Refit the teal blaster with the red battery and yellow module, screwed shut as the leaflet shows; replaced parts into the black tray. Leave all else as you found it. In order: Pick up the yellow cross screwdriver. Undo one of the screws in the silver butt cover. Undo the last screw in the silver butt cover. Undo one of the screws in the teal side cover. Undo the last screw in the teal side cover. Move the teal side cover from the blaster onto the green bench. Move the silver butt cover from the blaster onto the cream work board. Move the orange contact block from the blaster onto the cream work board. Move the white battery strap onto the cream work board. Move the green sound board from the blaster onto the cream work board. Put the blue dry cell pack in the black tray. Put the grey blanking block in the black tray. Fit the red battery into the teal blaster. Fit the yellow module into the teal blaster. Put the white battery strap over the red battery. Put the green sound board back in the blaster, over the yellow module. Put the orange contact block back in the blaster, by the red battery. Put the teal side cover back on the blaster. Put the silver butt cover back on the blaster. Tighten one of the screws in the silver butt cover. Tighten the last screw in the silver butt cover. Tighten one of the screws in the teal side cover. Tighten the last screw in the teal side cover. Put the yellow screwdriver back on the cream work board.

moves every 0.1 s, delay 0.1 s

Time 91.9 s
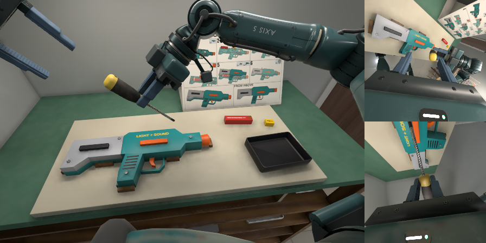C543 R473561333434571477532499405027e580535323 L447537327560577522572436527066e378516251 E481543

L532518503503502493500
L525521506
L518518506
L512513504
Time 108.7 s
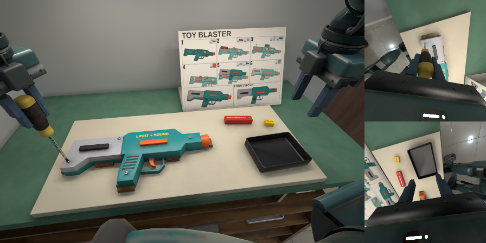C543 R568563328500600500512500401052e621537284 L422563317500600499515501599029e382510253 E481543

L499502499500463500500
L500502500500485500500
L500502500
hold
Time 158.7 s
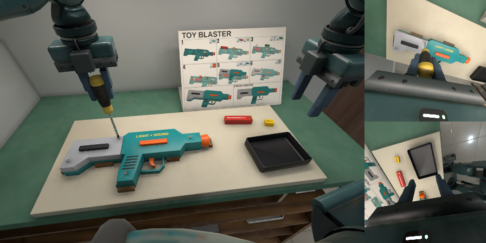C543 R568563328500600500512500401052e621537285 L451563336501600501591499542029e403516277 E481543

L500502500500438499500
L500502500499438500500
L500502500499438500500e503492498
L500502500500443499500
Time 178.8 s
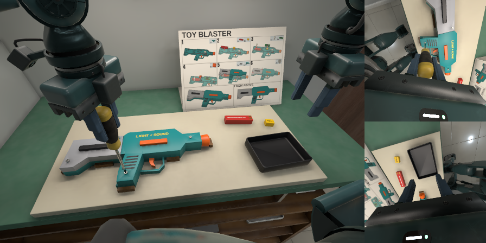C543 R568563328500600500512500401052e621537284 L463563307500600500538501593029e405491262 E481543

L500500499500558501500
L500500500500560501500
L500500500500560500500e491517507
L500500500500560500500
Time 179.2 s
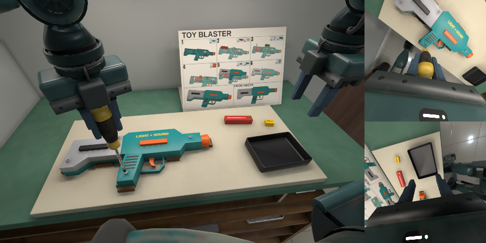C543 R568563328500600500512500401052e621537284 L463562307499600500594501535029e401498265 E481543

L500500499500560501500
L500500499500560501500e494515507
L500501499500560500500
L500500499500559500500e495513505
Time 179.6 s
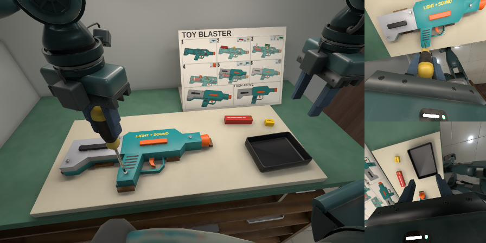C543 R568563328500600500512500401052e621537284 L463562307499600501587501450029e398505268 E481543

L500500500500560501500
L500500500500560501500e497513505
L499501500500560500500
L499500500500560500500e497513504
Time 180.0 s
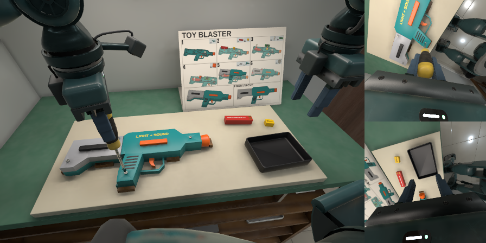C543 R568563328500600500512500401052e621537284 L463563306500600501517501402029e396511270 E481543

L499500500500560501500
L500500500500560501500e499510504
L500500500500560500500
L500500500500560500500
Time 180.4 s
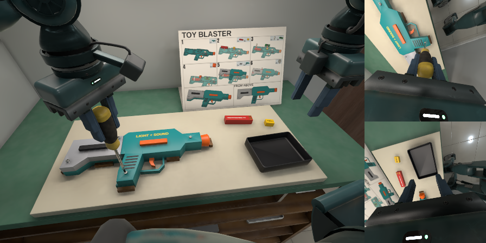C543 R568563328500600500512500401052e621537284 L463563307500600501436501424029e396516272 E481543

L499500500500560500500e499512504
L500500501500560501500
L500500501500560500500
L500501500500556500500e502509504
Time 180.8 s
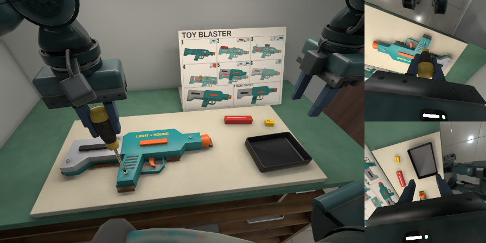C543 R568563328500600500512500401052e621537284 L463563307500600500400500500029e396522274 E481543

L500503500500536500500
L500505500500511500500
L500505500500483500500
L500504500500462500500
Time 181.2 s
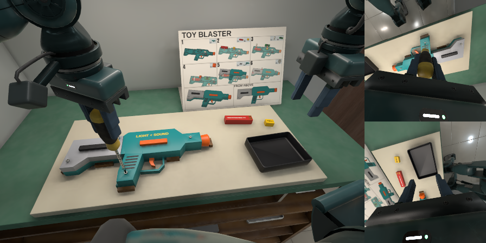C543 R568563328500600500512500401052e621537285 L463563307501600500409501540029e395523274 E481543

L500504500500448500500e500491497
L500504500500441500500e498489495
L500504500500438500500e499488495
L500504500500438500500e500489496
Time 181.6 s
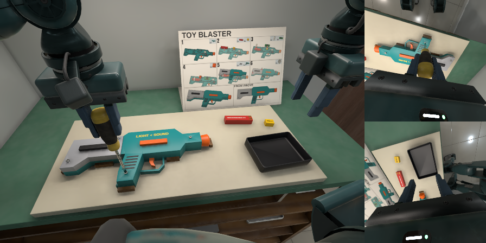C543 R568563328500600500512500401052e621537285 L463563307501600500406501465029e395519273 E481543

L500504500500437500500e500489496
L500504500500437500500e501489496
L500504500500437500500e501488495
L500503500500438500500e502488496
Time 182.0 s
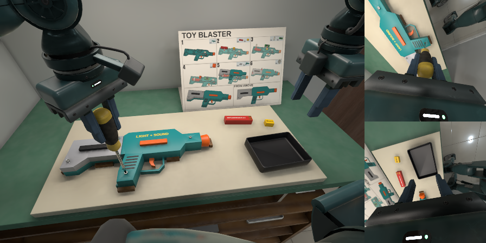C543 R568563328500600500512500401052e621537285 L463563307500600501469501405029e396514271 E481543

L500503500500437500500
L500503500500437500500e504486496
L500503501500437500500
L500503501500437500500e506485495
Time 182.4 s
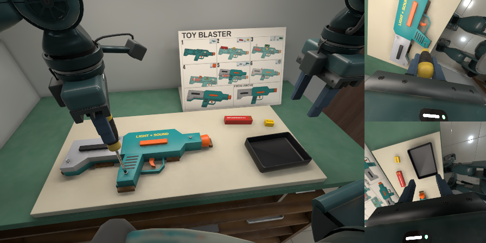C543 R568563328500600500512500401052e621537284 L463564306500600501545501411029e397510270 E481543

L500503501500437500500
L500503501500437500500e506484494
L500503501500438500500
L500503501500437500500e508483493
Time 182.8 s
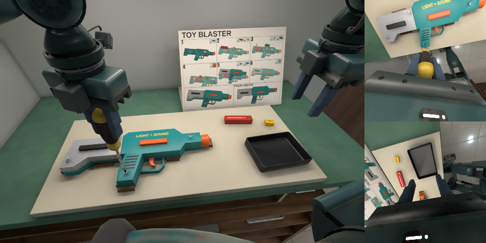C543 R568563328500600500512500401052e621537285 L463563307499600500600501490029e400502267 E481543

L499503501500438500500
L499503501500438500500e508483492
L499502501500437500500
L500502500500442500500e510483492
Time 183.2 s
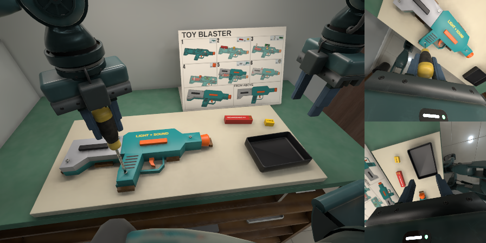C543 R568563328500600500512500401052e621537285 L463563307499600500570501571029e403495264 E481543

L500502500500463500500
L500502500501484500500
hold
hold
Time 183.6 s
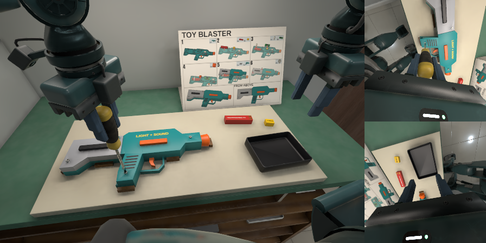C543 R568563328500600500512500401052e621537285 L463563307499600500533501594029e405492262 E481543

L500499500500500500500
L500496500500504500500
L500496500500524500500
L500498500500546500500e492512506
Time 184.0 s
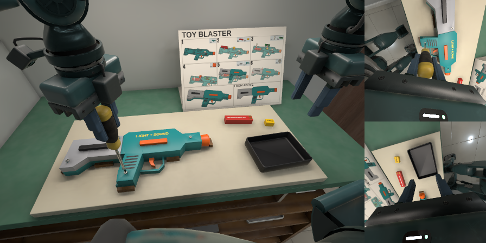C543 R568563328500600500512500401052e621537284 L463562307499600500538500592029e404493262 E481543

L500500500500557500500
L500500500500560501500
L500500499500560501500e493516508
L500500499500560500500
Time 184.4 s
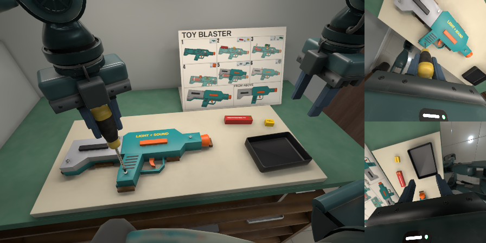C543 R568563328500600500512500401052e621537284 L463562307499600500594501535029e400500266 E481543

L500500499500560500500e494514506
L500501500500560501500
L500500500500559501500
L500500499500559501500e496514505
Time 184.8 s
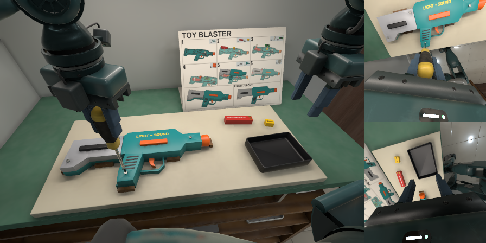C543 R568563328500600500512500401052e621537284 L463562307499600501591501460029e398505268 E481543

L499500499500560500500
L500500500500561500500e496513504
L500500500500560501500
L499500500500560501500
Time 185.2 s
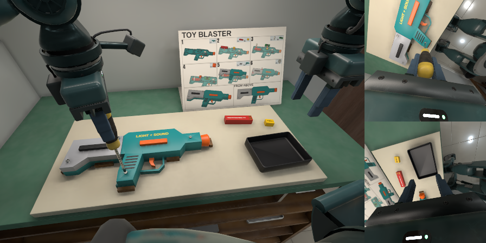C543 R568563328500600500512500401052e621537284 L463562306500600501528501404029e396511270 E481543

L499500500500560501500e498512504
L499500500500559500500
L500500500500560500500e499511504
L500501500500560500500
